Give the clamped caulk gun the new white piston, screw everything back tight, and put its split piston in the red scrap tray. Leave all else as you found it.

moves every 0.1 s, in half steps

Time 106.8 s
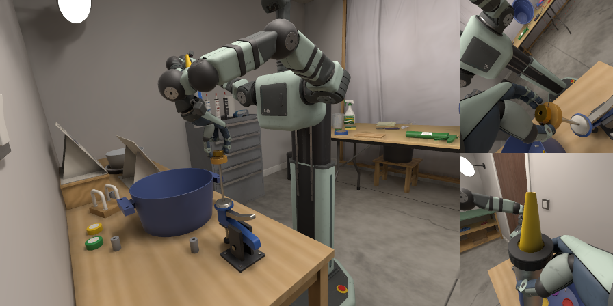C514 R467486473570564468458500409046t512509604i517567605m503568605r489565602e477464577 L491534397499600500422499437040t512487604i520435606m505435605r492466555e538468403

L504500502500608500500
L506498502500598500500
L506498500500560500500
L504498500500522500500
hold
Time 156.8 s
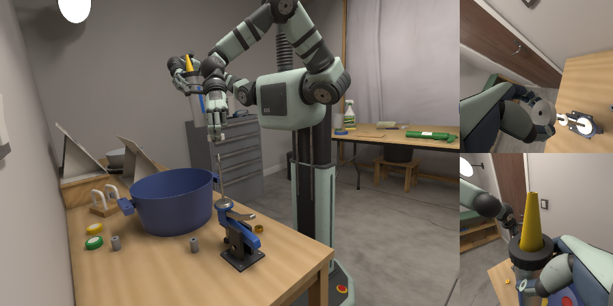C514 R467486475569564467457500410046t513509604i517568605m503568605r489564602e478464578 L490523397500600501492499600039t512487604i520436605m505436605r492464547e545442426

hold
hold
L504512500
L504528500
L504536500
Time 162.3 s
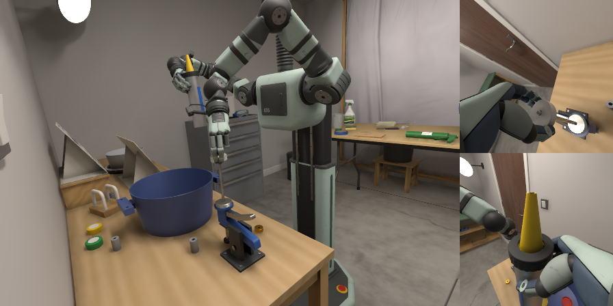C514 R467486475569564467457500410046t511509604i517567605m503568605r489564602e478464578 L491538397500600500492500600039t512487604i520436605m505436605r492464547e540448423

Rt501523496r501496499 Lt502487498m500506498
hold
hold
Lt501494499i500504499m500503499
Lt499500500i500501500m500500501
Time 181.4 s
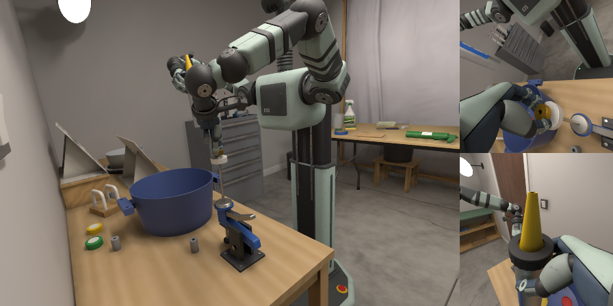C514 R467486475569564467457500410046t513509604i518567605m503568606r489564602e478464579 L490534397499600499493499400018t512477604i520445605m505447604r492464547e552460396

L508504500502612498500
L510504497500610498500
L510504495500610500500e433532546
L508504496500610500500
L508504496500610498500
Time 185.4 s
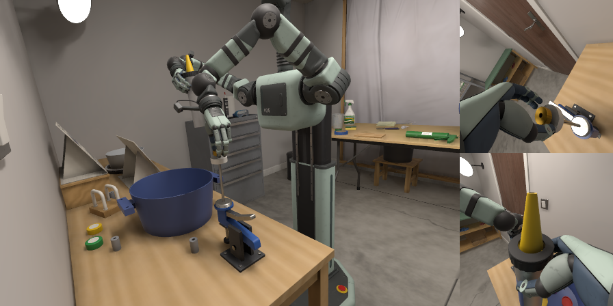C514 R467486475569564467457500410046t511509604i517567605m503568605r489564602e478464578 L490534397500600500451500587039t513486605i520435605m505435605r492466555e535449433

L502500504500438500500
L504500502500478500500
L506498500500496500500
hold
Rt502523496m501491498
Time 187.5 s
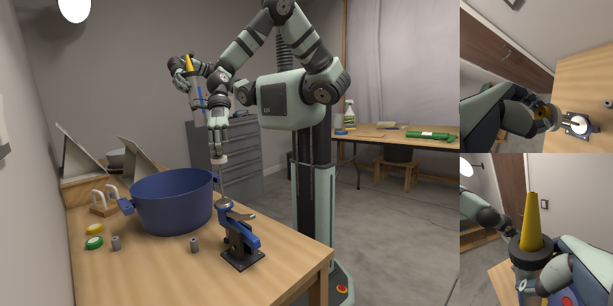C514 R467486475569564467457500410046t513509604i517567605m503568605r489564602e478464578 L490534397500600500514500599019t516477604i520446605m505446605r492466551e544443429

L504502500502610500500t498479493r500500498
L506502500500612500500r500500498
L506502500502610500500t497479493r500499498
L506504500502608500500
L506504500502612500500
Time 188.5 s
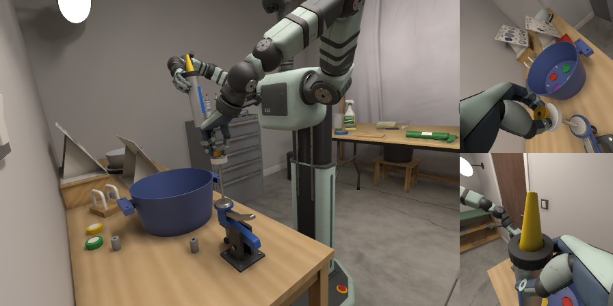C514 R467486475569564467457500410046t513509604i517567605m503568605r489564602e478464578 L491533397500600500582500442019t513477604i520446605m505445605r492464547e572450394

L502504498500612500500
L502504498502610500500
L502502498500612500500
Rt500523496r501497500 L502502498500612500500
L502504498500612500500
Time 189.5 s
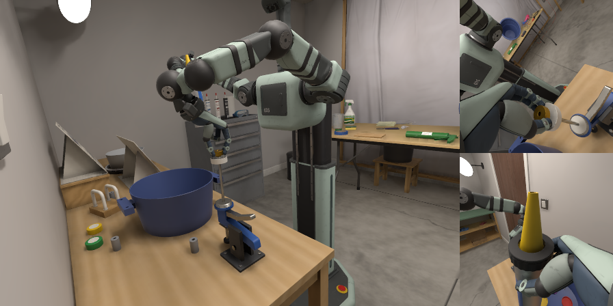C514 R467486475569564467457500410046t513509604i517567605m504568605r489564602e478464578 L491534397499600500411499454019t513477604i520446605m505445605r492464547e535468406

L504502500500602498500
L504502500500566498500
hold
hold
hold
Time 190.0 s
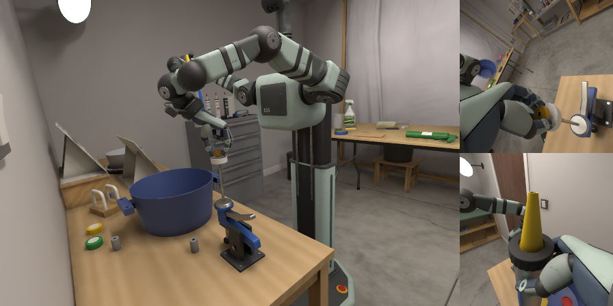C514 R467486475569564467457500410046t513509604i517567605m504568605r489564602e478464579 L491534397500600501400500491019t513477604i520446605m505445605r492464547e529468414

Lt498485496i499507498m500509497
Lt499495499i500502499m500503499
L504502500498498500500t500501500i500499500m500499500
L504502500498488500500
L504502500498452500500i500499500m500499500
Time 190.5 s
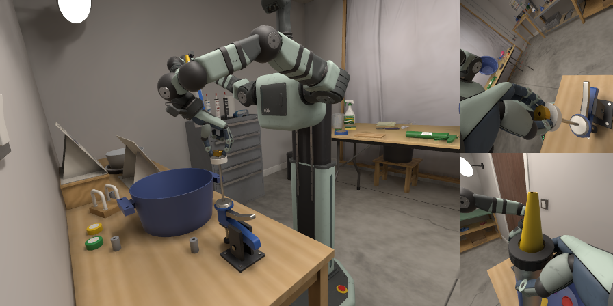C514 R467486475569564467457500410046t513509604i517567605m504568605r489564602e478464579 L491534397500600500401499483023t513479604i521445605m505443606r492464547e529468414

L504502500500412498500t500501500i500499500m500499500
L504500500500394498500t500503500i500497500m500497500
Rt501523496i500489499m500492499r500496499 L504500498500390500500t500506500i499493500m500494500r500501502
L504498500500390500500t500508500i499491500m500493500r500501504
L504498502500390500500t500505500i499494500r500501504
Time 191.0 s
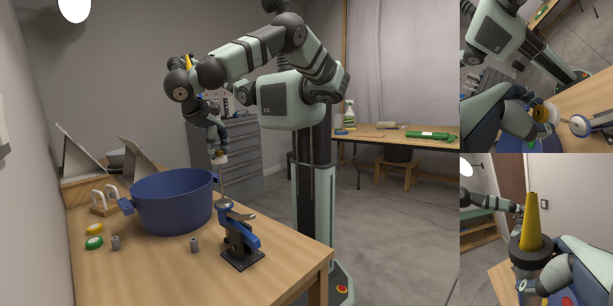C514 R467486475569564467457500410046t513509604i518567606m503568605r489564602e478464579 L491534397501600500460500408037t513486605i520436605m505436606r492465550e541466400

L504498502498392500500r500501505
L504498502498392500500r500501504
L502498500500392500500
L502498500500394502500r500500502
L502500500498392500500
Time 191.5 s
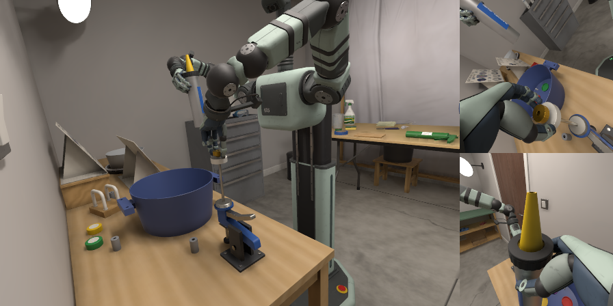C514 R467486475569564467457500410046t513509604i518567606m503568605r489564602e478464579 L491534397501600500556500417040t513487604i520435605m505435606r492466555e563455393

L502498502498392500500e570472498
L502498502498392500500
L502498502498392500500
L500498500498390502500
L500498500498392502500
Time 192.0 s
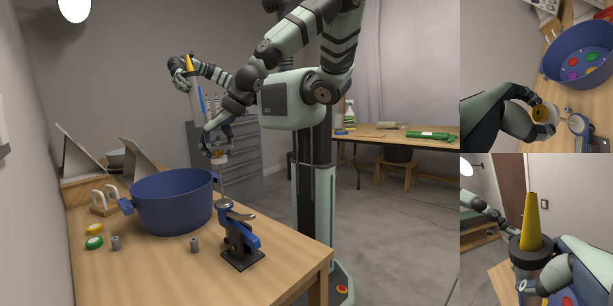C514 R467486475569564467457500410046t513509604i518567606m503568605r489564602e478464578 L491534397501600500600499505040t513487604i520435605m505435606r492466556e575447397

L502496500498392500500
L500496500498392500500
L500496500498392500500
L500498500500392500500
L500498500498390502500
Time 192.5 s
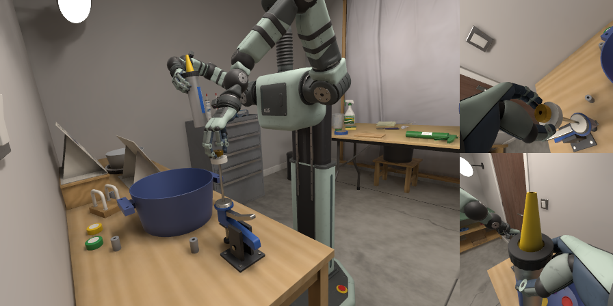C514 R467486475569564467457500410046t513509604i518567606m503568605r489564602e478464578 L491534397500600501550499587040t513487604i520435605m505435606r492466556e557439418

L502498500498390500500
L502498500500388500500e413542549
L502500500500390500500
L504500498498390500500
L504500500498398500500
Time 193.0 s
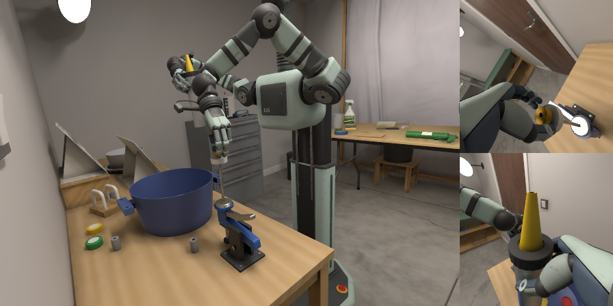C514 R467486475569564467457500410046t513509604i518567606m503568605r489564602e478464578 L491534397500600500451500587040t513487604i520435605m505435606r492466556e535449432

L502500504500436500500
hold
L506498500500498500500
hold
hold
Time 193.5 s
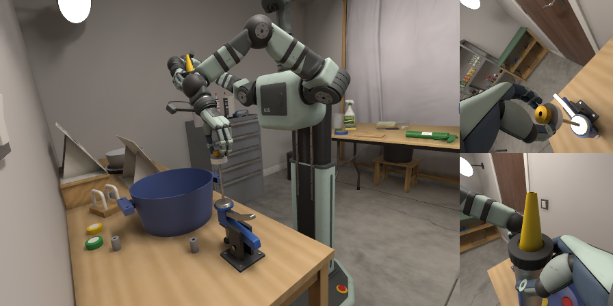C514 R467486475569564467457500410046t513509604i518567606m503568605r489564602e478464578 L491534397500600500436500577040t513487604i520435605m505435606r492466556e529455434

hold
Lt499496500i500503500m500504500
Lt499495500i500504500m500506499
Lt500495500i500504500m500506500
Lt500495500i500504500m500505500
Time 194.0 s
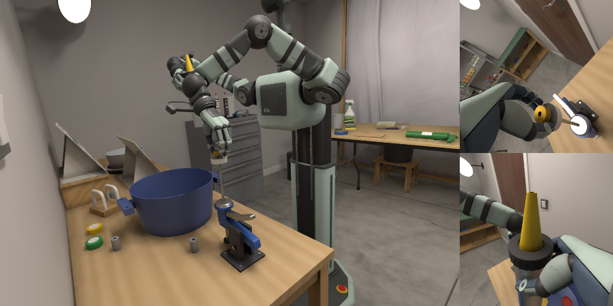C514 R467486475569564467457500410046t513509604i518567606m503568605r489564602e478464578 L490534397500600500436500577030t513482604i520439605m505441605r492466556e529455434

Lt500496500i500504500m500505500
Lt500496500i500504500m500505500
Lt500501500i500504500m500505500
Lt500501500i500504500m500501500
Li500504500m500500499
Li500504500
Lt500494499i500501500m500504499
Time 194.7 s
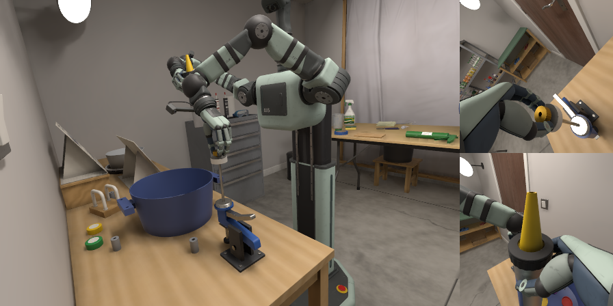C514 R467486475569564467457500410046t513509604i518567606m503568605r489564602e478464578 L490534397500600500436500577024t513482605i520446606m506444605r492466556e529455434

Lt501486497i499505498m499508498r500500498
Lt501483496i499506498m499509497
L504500500t501485496i499507498r500500497
L504500500500524500500i499507498m500509497
L506500498500568500500t501485496r500500498e543452487
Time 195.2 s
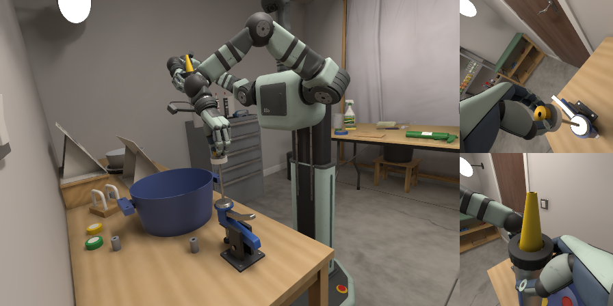C514 R467486475569564467457500410046t513509604i518567606m503568605r489564602e478464578 L490534397500600500447500585020t513479604i520446605m505446605r492466552e530454434

L506500500502600500500i499508498r500500498
L506500500502610502500
L504502500502608502500t499482495i499508497m500510496r500500498
L504502500502610500500t499480494i499509497r500500498
L504502502502610500500t499479493m500511495r500500498
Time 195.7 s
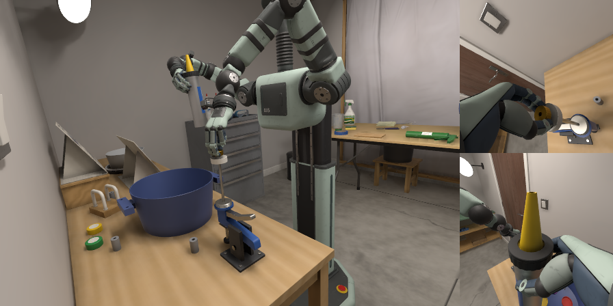C514 R467486475569564467457500410046t513509604i518567606m503568605r489564602e478464578 L490534397500600500543499590020t514479604i520447605m506447605r492466549e550439425

L506504502502612500500r500499498
L506504502502612500500
L506504502502610500500
L506504500502608500500
L506504500502610500500i498510497r499499499
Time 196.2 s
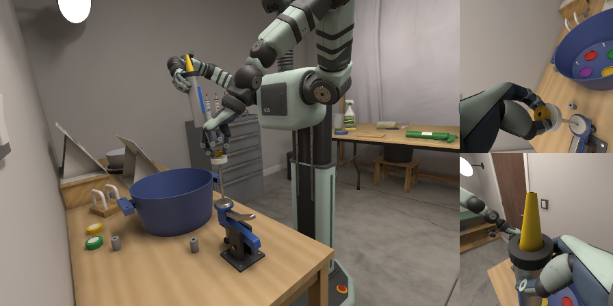C514 R467486475569564467457500410046t513509604i518567606m503568605r489564602e478464578 L490534397500600500599499511019t513478604i520447605m506446605r492465548e571442403

L506506500502612500500
L504506500502612500500
L504504498500612500500
L504504498500612500500
L504504496500612500500
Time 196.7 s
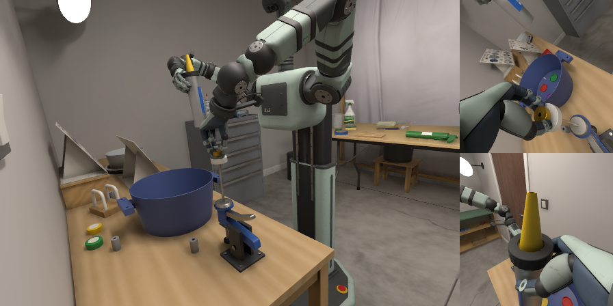C514 R467486475569564467457500410046t513509604i518567606m503568605r489564602e478464578 L491534397500600500561500420019t512479604i520447605m506446605r491464547e567452394

L504504496502612500500
L504504496502610500500
L504504496500610500500
L504504496498612500500
L502504498500610500500
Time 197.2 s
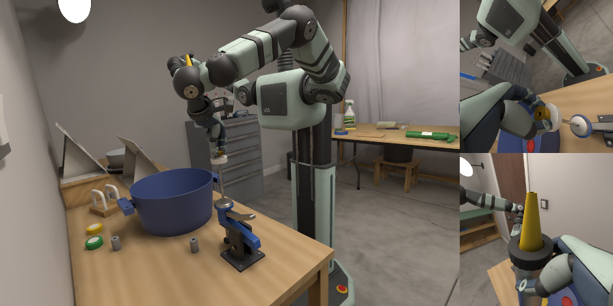C514 R467486475569564467457500410046t513509604i518567606m503568605r489564602e478464578 L491534397499600500463500407019t513479604i520447605m506446605r491464547e546464397

L502504498500610498500e426538544
L502504498500612500500
L502502498498610500500
L502502498498612500500
L504502498500588500500
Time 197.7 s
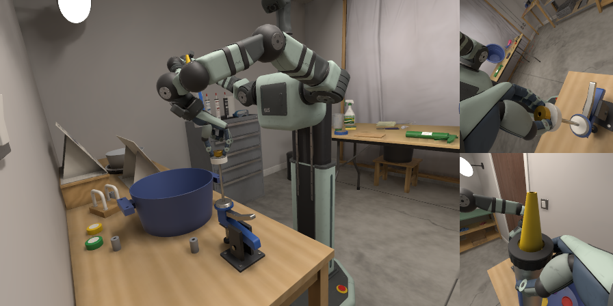C514 R467486475569564467457500410046t513509604i518567606m503568605r489564602e478464578 L491534397499600500402499481019t513479604i520447605m506446605r491464547e531468411

L504502500500542498500
hold
L504502500498502500500
hold
hold
Lt500489498i499504499m499506498
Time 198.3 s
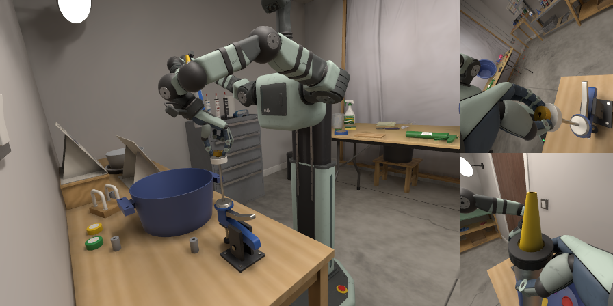C514 R467486475569564467457500410046t513509604i518567606m503568605r489564602e478464579 L491534397500600500400500492019t513479604i520447605m506446605r491464547e529468414

L502502500500498500500t499500500i500501500m500501500
L502502500500496500500t500501500i500499500m500499500
L502502500500488500500
L502504500498452500500t500500499i500499500m500499500
L502502500498412500500t500501500i500499500m500499500
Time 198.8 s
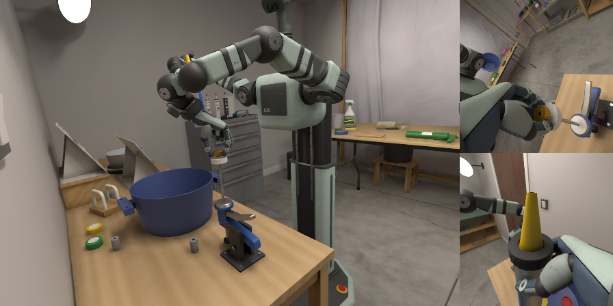C514 R467486475569564467457500410046t513509604i518567606m503568605r489564602e478464578 L491534397500600500403500476024t513480604i520445605m506444606r491464547e530469412

L504500498500392500500t500504500i500495500m500495500
L504498498500390500500t500507500i499490499m500491499r500501504
L504498500500390498500i499490499m499490499
L504500502500394498500t500503500i500494500m499495500r501501504
L504498502500392500500i500499500m499499500r501501504
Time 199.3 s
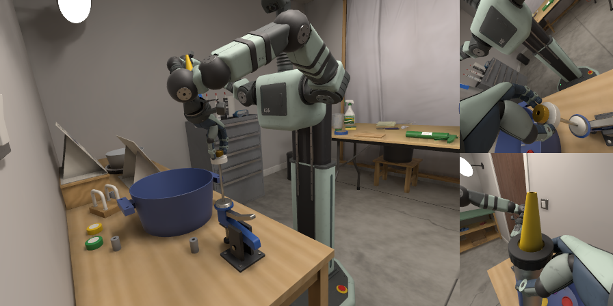C514 R467486475569564467457500410046t513509604i518567606m503568605r489564602e478464579 L491535397501600500470500405041t513487604i520434605m506433605r491465551e545464398

L504498502498392500500r500501504
L502498500498392500500i500501500m500501500
L502498500500392502500r500500502
L502500502500392502500e578470490
L502500502498392500500
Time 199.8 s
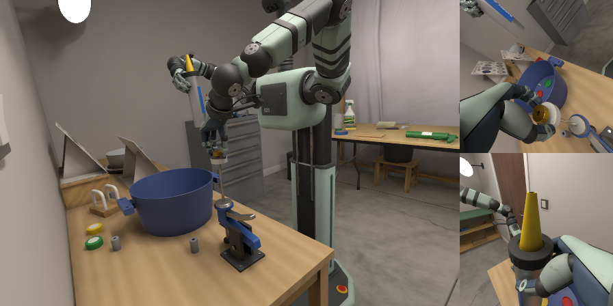C514 R467486475569564467457500410046t513509604i518567606m503568605r489564602e478464579 L491535397501600500565500424040t513487604i520435605m505435605r492466555e566454393

L502498500498392500500
L502498500498392500500
L502498502498390500500
L500496500498390500500
L500496500498390500500e453464561
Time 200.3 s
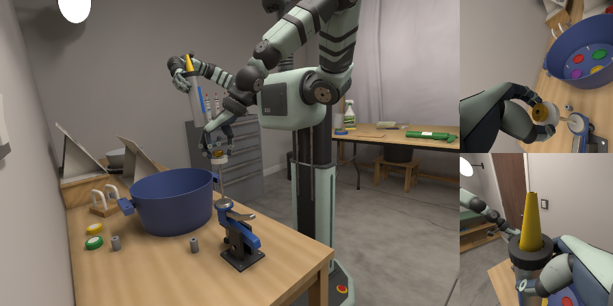C514 R467486475569564467457500410046t513509604i518567606m503568605r489564602e478464578 L491535397501600500599499515040t513487604i520435605m505434605r492466555e572444401

L500498500498390500500
L500498500498392502500
L500498500498390502500
L500496500498388500500
L500498500500390500500
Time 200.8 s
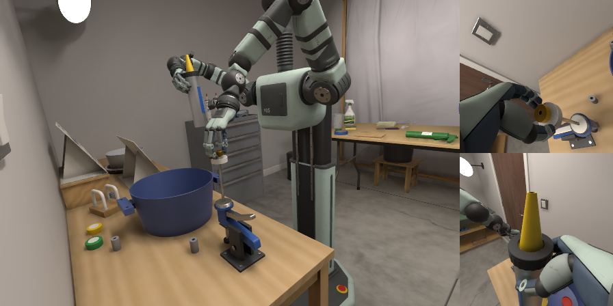C514 R467486475569564467457500410046t513509604i518567606m503568605r489564602e478464578 L491534397500600500540500592040t513487604i520435605m505434605r492466555e552439423

L502498500500390500500
L504500500500390500500
L504500500498390500500
L502500500498398500500
L502500502500438500500
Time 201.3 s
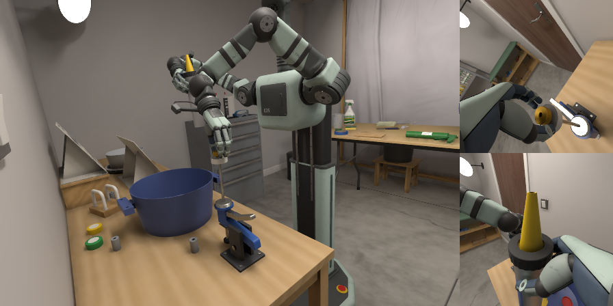C514 R467486475569564467457500410046t513509604i518567606m503568605r489564602e478464578 L491534397500600499444500583040t513487604i520435605m505434605r492466555e531453434

L502500504502478500500
hold
hold
hold
hold
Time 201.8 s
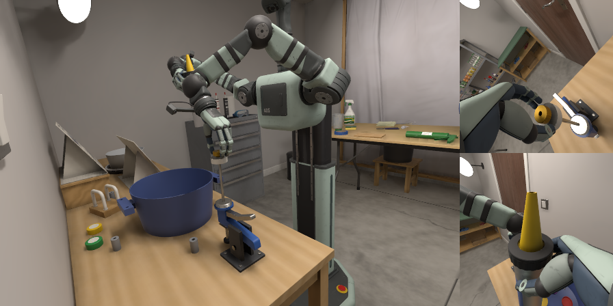C514 R467486475569564467457500410046t513509604i518567606m503568605r489564602e478464578 L491534397500600500436500577040t513487604i520435605m505434605r492466555e529456435

Lt500497500i500503500m500503500
Lt500495500i500505500m500505500
hold
Lt500496500i500504500m500505500
Lt500497500i500504500m500505500
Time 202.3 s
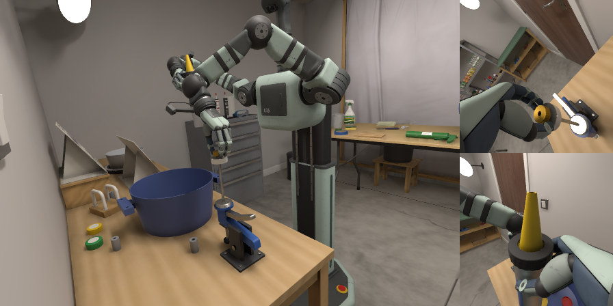C514 R467486475569564467457500410046t513509604i518567606m503568605r489564602e478464578 L490534397500600500436500577030t513482604i520440605m505440605r492466555e529456435

Lt500497500i500504500m500505500
Lt500497500i500504500m500505500
Lt500497500i500504500m500505500
Lt500501500i500504500m500499500
L504500500t500496499i500501500m500502499
Lt501487497i499504498m500506497r500500498
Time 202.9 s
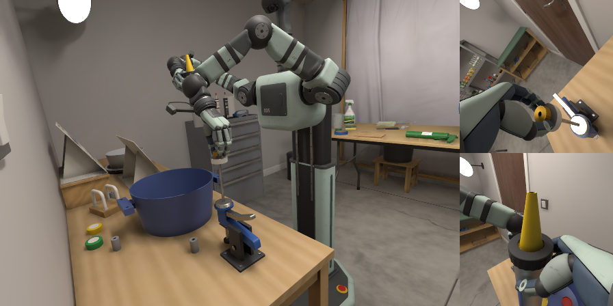C514 R467486475569564467457500410046t513509604i518567606m503568605r489564602e478464578 L490534397500600500436500577023t513480604i520445605m505444605r492466555e529456435

Ri499488498r501497500 Lt501485496i499505498m500508497
L504500498500524500500i499506498r500500497
L504500498500568500500
L504498498500600502500t501485496i499507498m500508497r500500498
L504500498502610502500t502484496r500500498
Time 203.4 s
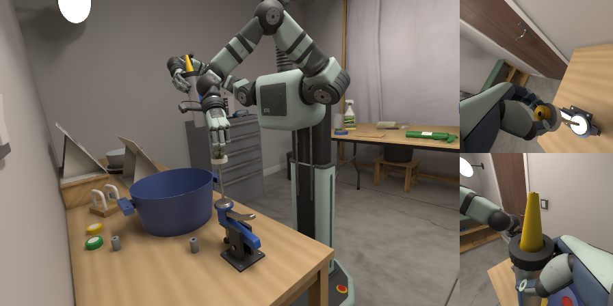C514 R467486476569564467457500410046t513509604i517567606m503568605r490564602e478464578 L490534397500600500484500599020t513478604i520445605m506446605r492466552e537447431

L504500500502610502500t502482495i499508498m499509497r500500498
L504500500500608500500t501480494i499509498r500500498
L504502500500610500500r500500498e582478427
L504502500502610500500i499510497r500499498
L504504500502610500500m500509496r500499498
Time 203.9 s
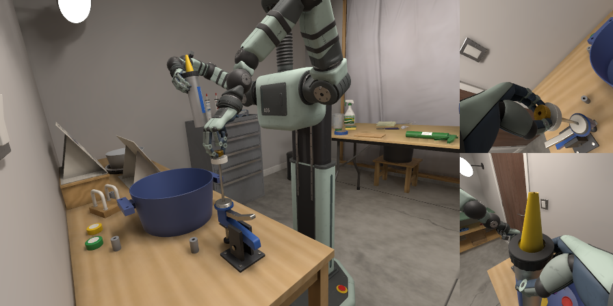C514 R467486475569564467457500410046t513509604i517567606m503568605r490564602e478464578 L490534397500600500576500565019t514477604i520445605m504446605r492465549e559439415

L504504500502610500500
L504504502502610500500
L504504502502610500500r500499499
L504504500502612500500
L504504500502612500500
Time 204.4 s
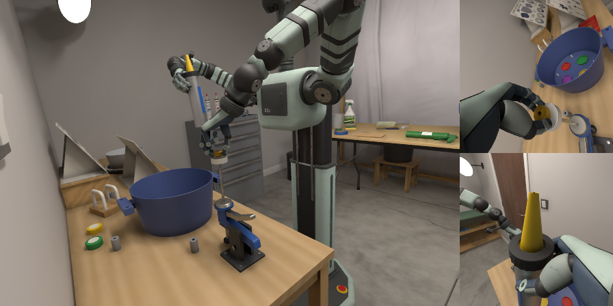C514 R467486475569564467457500410046t513509604i517567606m503568605r490564602e478464578 L491534397500600500595500469019t513477604i520445605m504446605r492464547e574447396

L504504500502610500500
L504504500500610500500
L504504500500610498500
L504504500500610498500
L504504498500610498500
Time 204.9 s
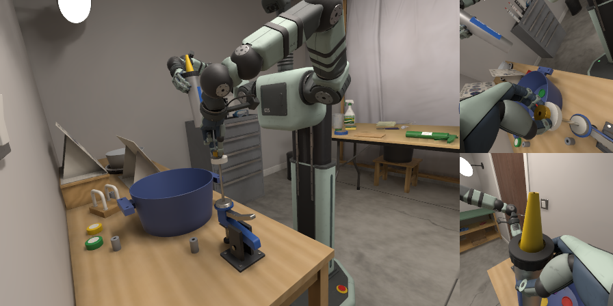C514 R467486475569564467457500410046t513509604i517567606m503568605r490564602e478464578 L491534397499600500523500403019t513477604i520445605m505446605r492464547e559457394

L504504498500610498500
L504504498500610498500
L504504498500610498500
L504502498500610498500
L506502498500610498500e435526552
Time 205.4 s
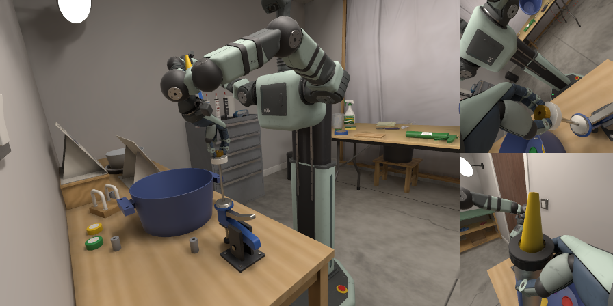C514 R467486475569564467457500410046t513509604i517567606m503568605r490564602e478464578 L491534397499600500429500429019t513477604i520445605m505446605r492464547e539467402

L506502498498610498500
L504502498498610500500
L506502498498586498500
L506502498498546498500t500481494m500509497
hold
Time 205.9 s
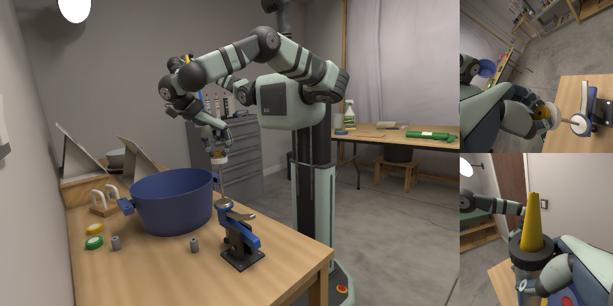C514 R467486475569564467457500410046t513509604i517567606m503568605r490564602e478464578 L491534397499600500400499492019t513478604i520445605m505446605r492464547e529468415

hold
hold
L504502498498498498500t500490498i499505499m500504499
L504502498498496498500t501500500i500499500m500501500
Lm500499500
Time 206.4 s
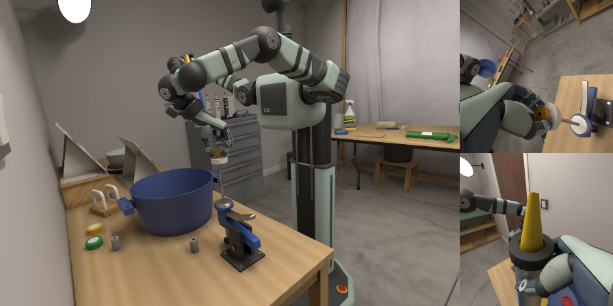C514 R467486475569564467457500410046t513509604i517567606m503568605r490564602e478464578 L491534397500600501400500491022t513479604i520444605m505445605r492464547e529468414

L504502498498490500500t501500500i500499500
L502502498498450500500t500500499i500499500m500499500
L504502500498410498500t500501500i500498500m500499500
L504500498500392498500t500504500i500495500m500495500
L504500498500392500500t500508500i500490500m500489500r500501504
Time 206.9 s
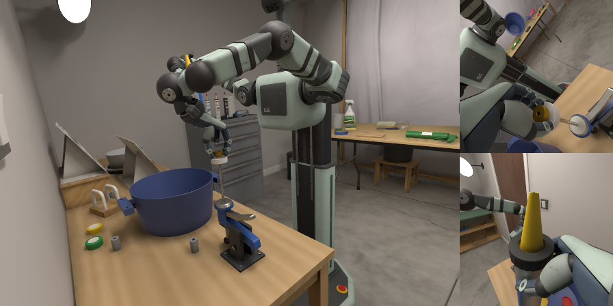C514 R467486475569564467457500410046t513509604i517567606m503568605r490564602e478464578 L491535397500600500427500432029t512482604i520441605m505441605r492464547e535468405

L504500500498392500500t500506500i500490500m500489499
L502500502498390500500i500493500m501491500r500500505
L502498504500392500500i500499500m501494500r500501505
L504498502500394500500i500502500m500501500
L504498500500392500500m500503500r500501503
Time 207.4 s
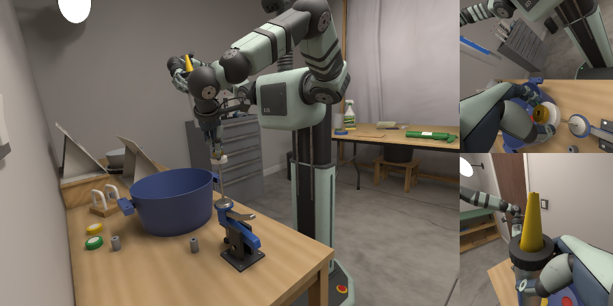C514 R467486475569564467457500410046t513509604i517567606m503568605r490564602e478464579 L491535397501600500519499402042t512487604i520434605m505432605r492466554e553460395

L504498500500390500500t500499500m500504500
L502498502500392500500e580470489
L502498502498392500500
L502498500498392500500
L502498500498390500500
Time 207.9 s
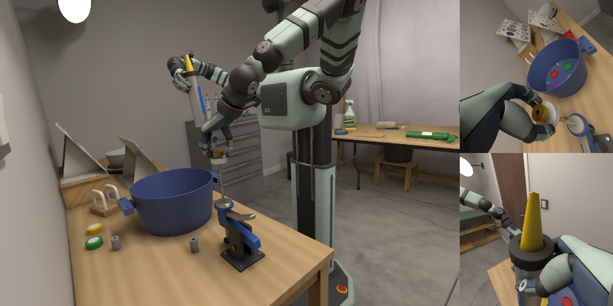C514 R467486475569564467457500410046t513509604i517567606m503568605r490564602e478464578 L491535397501600501594499465039t512486604i520435605m505435605r492466556e573450394

L500500502498392500500
L500498500498392500500
L500498500498392500500e451462561
L500498500498392500500
L500496500498390500500
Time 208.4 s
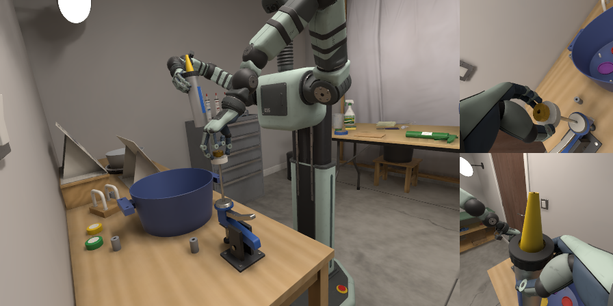C514 R467486475569564467457500410046t513509604i517567606m503568605r490564602e478464578 L491535397501600501580499560039t512486604i520435605m505435605r492466556e566441408

L500496500498390500500
L500498500498390500500
L502500500498390500500
L502498500498388500500
L502498500500390500500
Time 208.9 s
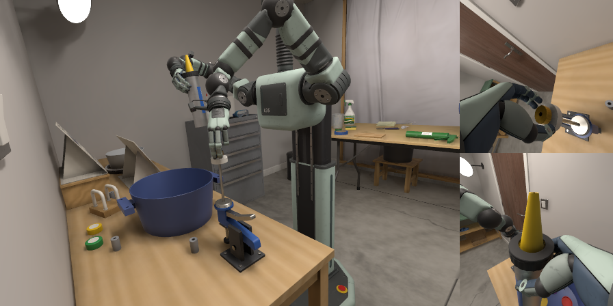C514 R467486475569564467457500410046t513509604i517567606m503568605r490564602e478464578 L491534397500600500489500599039t512486604i520435605m505435605r492466556e543443428

L504500500500390500500
L504502500498400500500
L502500502498436500500
L502500502500476500500
hold
